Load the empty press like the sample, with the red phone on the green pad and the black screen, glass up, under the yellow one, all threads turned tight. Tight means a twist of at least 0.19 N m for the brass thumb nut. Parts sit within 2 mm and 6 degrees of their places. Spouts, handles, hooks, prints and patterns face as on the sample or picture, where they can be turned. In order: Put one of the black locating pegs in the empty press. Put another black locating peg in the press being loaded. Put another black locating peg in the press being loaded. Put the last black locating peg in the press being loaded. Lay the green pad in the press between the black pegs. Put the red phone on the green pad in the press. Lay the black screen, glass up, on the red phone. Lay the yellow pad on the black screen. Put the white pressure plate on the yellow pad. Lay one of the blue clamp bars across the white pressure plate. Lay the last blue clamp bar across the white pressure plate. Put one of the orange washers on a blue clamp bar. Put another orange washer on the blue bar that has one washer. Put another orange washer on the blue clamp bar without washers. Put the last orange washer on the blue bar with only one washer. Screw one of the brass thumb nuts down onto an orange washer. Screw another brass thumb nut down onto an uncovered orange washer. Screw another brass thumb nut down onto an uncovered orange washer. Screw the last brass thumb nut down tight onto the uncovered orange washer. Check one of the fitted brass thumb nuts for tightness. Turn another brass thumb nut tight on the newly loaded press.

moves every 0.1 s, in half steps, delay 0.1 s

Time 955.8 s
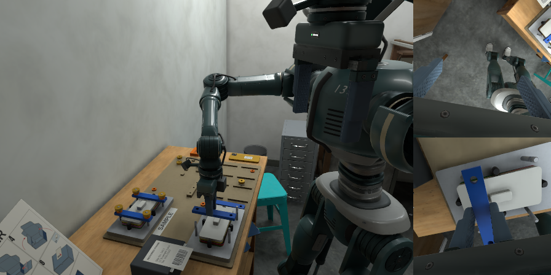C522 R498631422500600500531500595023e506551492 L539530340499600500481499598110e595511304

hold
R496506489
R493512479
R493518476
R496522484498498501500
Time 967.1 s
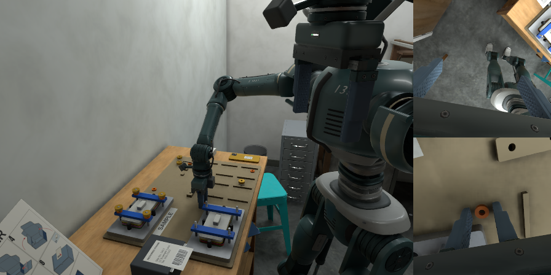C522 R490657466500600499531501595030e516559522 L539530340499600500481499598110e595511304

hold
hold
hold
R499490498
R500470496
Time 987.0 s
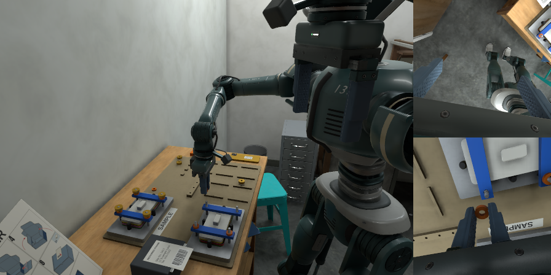C522 R494631449500600500469500405019e514558518 L539530340499600500481499598110e595511304

hold
hold
R498522501499500503500
R498542501
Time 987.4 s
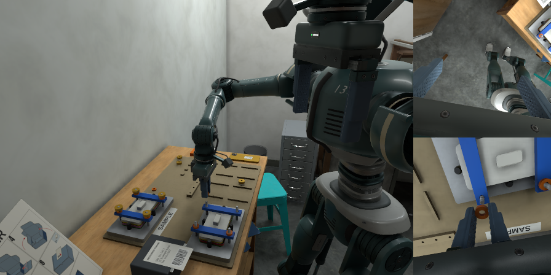C522 R494632447500600500469500405019e514559518 L539530340499600500481499598110e595511304

R499546503
R500538500
R500530500
R502532499
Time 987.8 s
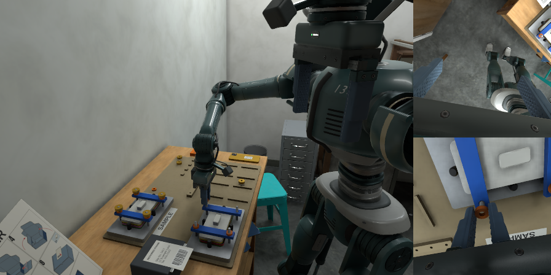C522 R493640448499600499469499405019e514563517 L539530340499600500481499598110e595511304

R503522501
R501516502
hold
hold
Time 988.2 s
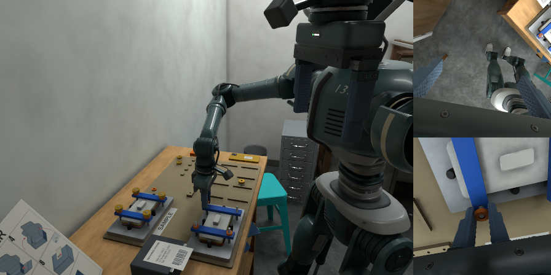C522 R494643447499600499469499405018e514564516 L539530340499600500481499598110e595511304

R499498503
R499484503
R498472501
R502472499
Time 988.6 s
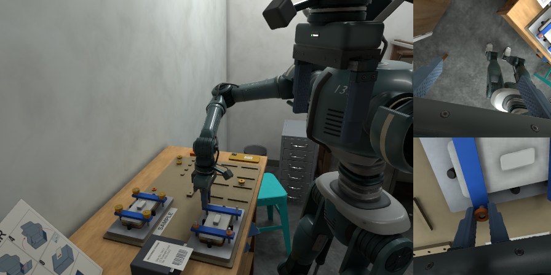C522 R494642448499600499469499405018e514564516 L539530340499600500481499598110e595511304

R502476499
R500482500
hold
hold
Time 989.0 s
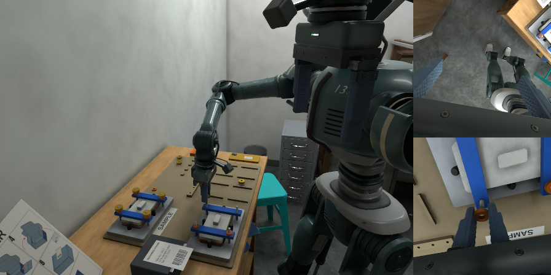C522 R494636448499600499469499405018e514561517 L539530340499600500481499598110e595511304

R500500500
hold
R500500500501500502500
R498502501503500510500
R497504499506500519500
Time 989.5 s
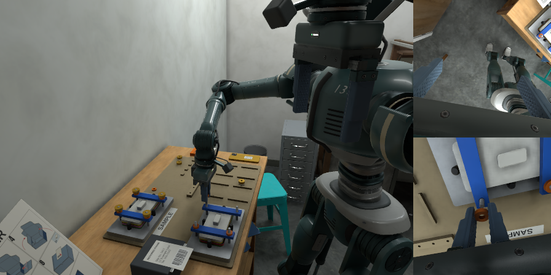C522 R494637448496600500469499405018e514561517 L539530340499600500481499598110e595511304

R497504499507500524500
R496506500507500524500e494496490
R498520501505500513500
R500530500
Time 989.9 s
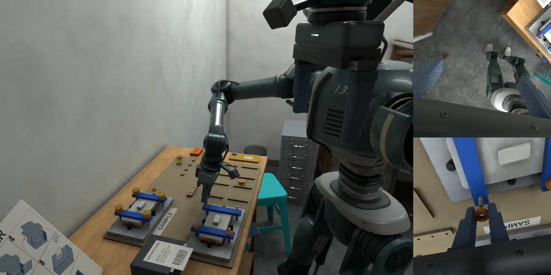C522 R493638448482598505469499405018e513561516 L539530340499600500481499598110e595511304

R501534502
R500526500
R500516500
hold
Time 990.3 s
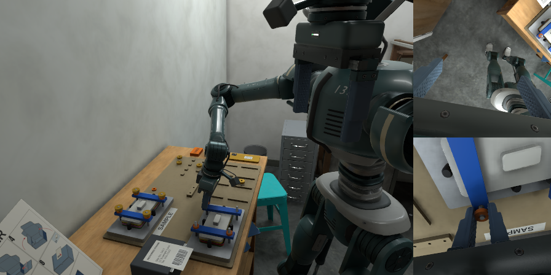C522 R493644448482598506469499405018e513564514 L539530340499600500481499598110e595511304

hold
R498502501500500500500
R498500501500500500509
hold
hold
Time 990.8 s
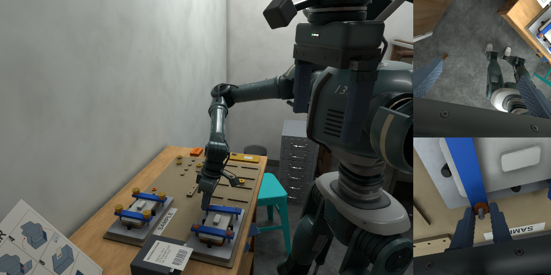C522 R493644448481598505469499405027e513564514 L539530340499600500481499598110e595511304

R501500502
R501496502
R499482503
R491462505499500498500
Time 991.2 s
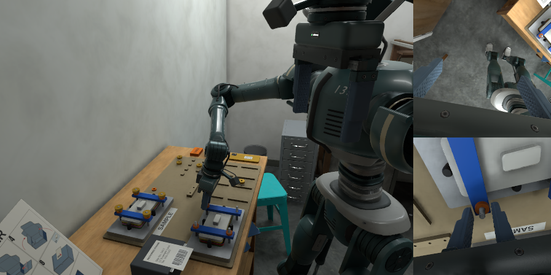C522 R493643448482598506469500405027e513564515 L539530340499600500481499598110e595511304

R478448517498500497500
R460444534499500494500
R444450548499500494500
R432458555499500494500
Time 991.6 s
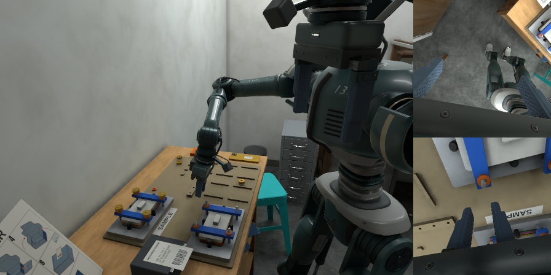C522 R485631455485599504469499405027e515557521 L539530340499600500481499598110e595511304

R426470560499500494500
R424476564499500494500e512482521
R424480564499500494500e508486514
R424484564499500494500e503492505
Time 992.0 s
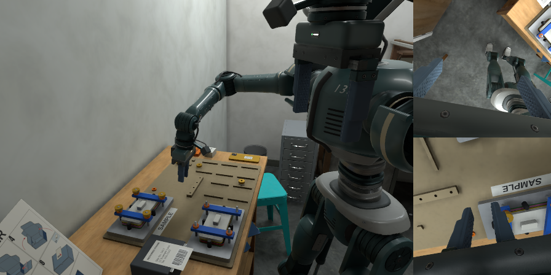C522 R471625466489599503469499405027e517554525 L539530340499600500481500598110e595510304

R424488564499500494500e499498498
R424490564500500496500e494498490
R422492565500500496500e489500481
R425494563500500496500e484502472
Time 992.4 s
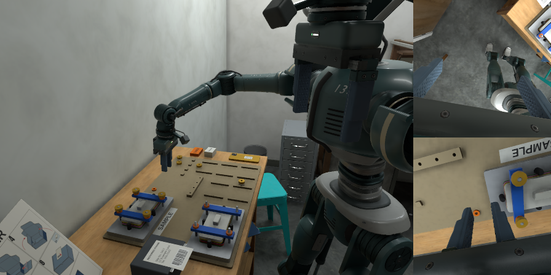C522 R455623480494600501469499405027e517553525 L539530340499600500481499598110e595511304

R431496557499500494500
R442496547499500494500
R456498536500500496500
R471498526500500496500
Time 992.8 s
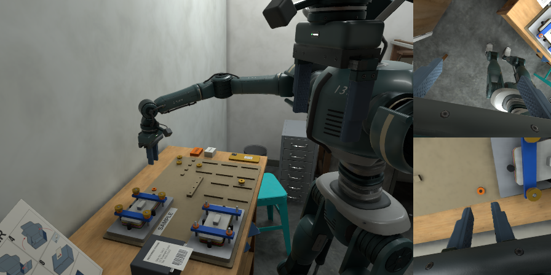C522 R441622491499600500469499405027e513554516 L539530340499600500481499598110e595511304

R486498515
R494500506
hold
R500500500
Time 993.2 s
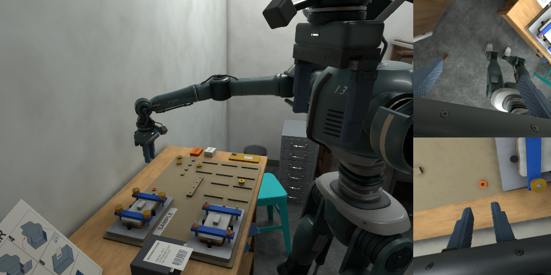C522 R438622494500600499469499405027e510555511 L539530340499600500481499598110e595511304

hold
R500508500e501508502 L500510500e500508500
R500524500e501522502 L500524500e500522500
R500540500e501538502 L500538500e500538500
R500550500e500548500 L500550500e501548497
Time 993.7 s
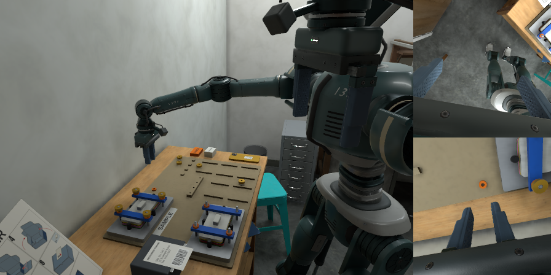C522 R438624494500600499469499405027e510557511 L539533340499600500481500598110e595513304

R500554500e499548498 L500554500e501550497
R500550500e500546500 L500548500e501546497
R500542500e500542500 L500544500e500542500
R500540500e500540500 L500540500e500540500
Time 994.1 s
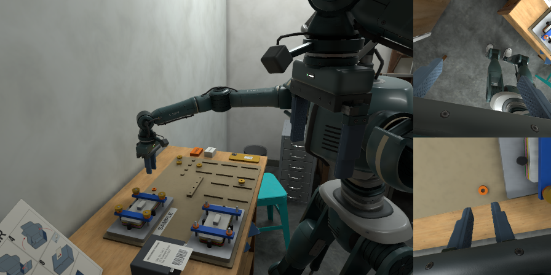C522 R438635494500600499469500405027e510568511 L539544340499600500481499598110e595523303

R498540501e500540500 L500538500e500540500
R500534500e501538502 L500532500e499538503
R500520500e500526504 L500520500e498526505
hold
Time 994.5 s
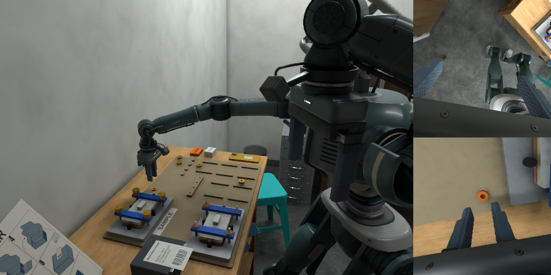C522 R438644494500600499469499405027e510576511 L539552340499600500481499598110e595532303

R500498500
hold
hold
hold
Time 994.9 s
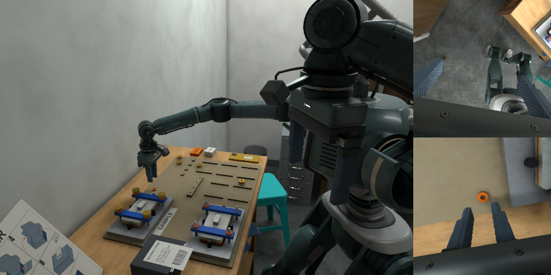C522 R438644494500600499469499405027e510577511 L539553340499600500481499598110e595533304

R501520497500500500503
R500538496
R500548496
R501548497
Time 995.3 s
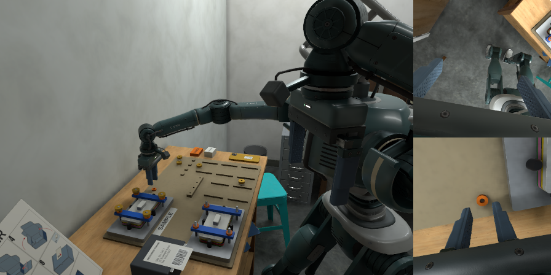C522 R438648493500600499469499405030e510579510 L539553340499600500481499598110e595533304

R500540500498500501500
R500530500
R500516500
hold
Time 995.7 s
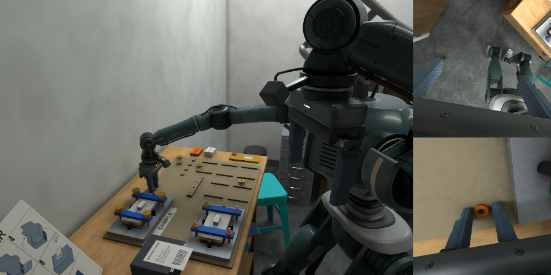C522 R438657493500600499469499405030e510584508 L539553340499600500481499598110e595533304

hold
R500504500
R500502500502500499486
hold
hold
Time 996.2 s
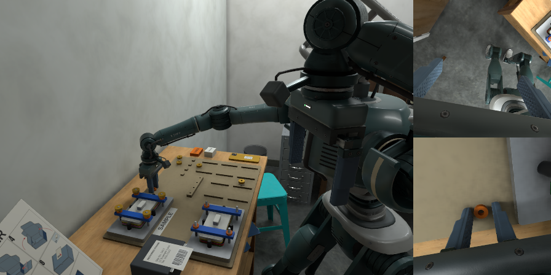C522 R438657493500600498469498405025e510584507 L539553340499600500481499598110e595533304

hold
R503500501
R509488495
R520472486
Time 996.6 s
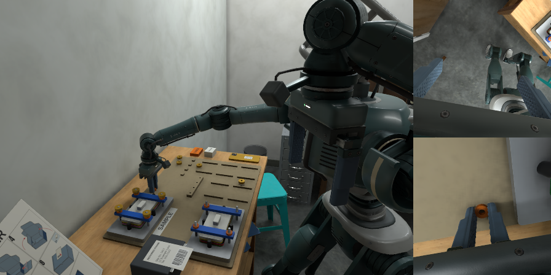C522 R439657493500600499468499405018e510583509 L539553340499600500481499598110e595533304

R540462473
R560462459498500501500
R574464451
R579466448
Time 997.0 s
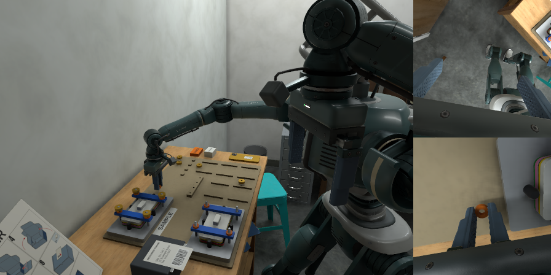C522 R449649486499600499469499405018e515577521 L539553340499600500481499598110e595533304

R581468445
R585468443
R585470443
R585472443
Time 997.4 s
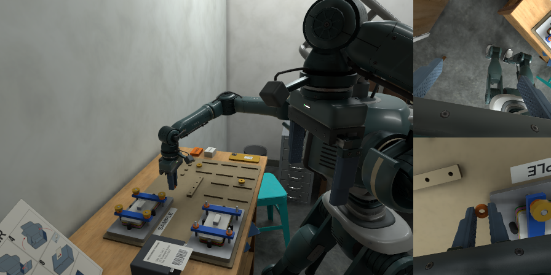C522 R466642475499600499469499405018e519574528 L539553340499600500481499598110e595533304

R583472444
R583474444
R585476443
R584478441
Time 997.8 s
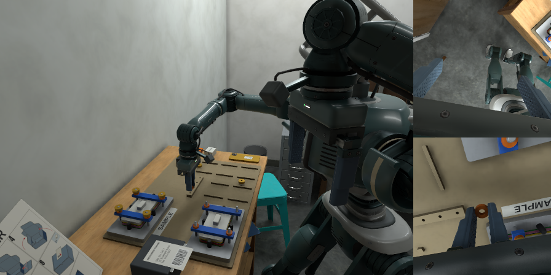C522 R484636463499600500469499405018e519572529 L539553340499600500481499598110e595533304

R584478441e486486483
R583480444498500501500
R585482443
R583486444
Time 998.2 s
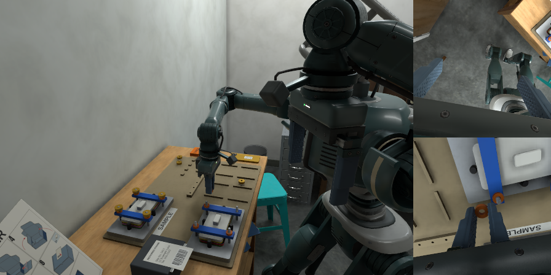C522 R500632452499600499469499405018e517570525 L539553340499600500481500598110e595533304

R573490450
R561496458
R543506471
R527514482
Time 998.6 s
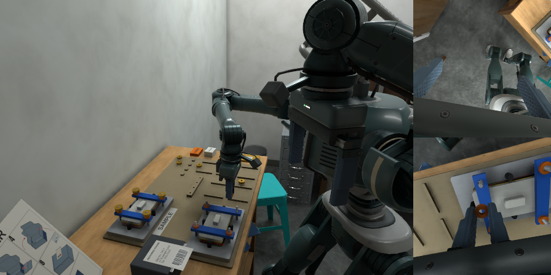C522 R516630441499600499469499405018e512570516 L539553340499600500481499598110e595533304

R512512493499500498500
R503506498
hold
hold
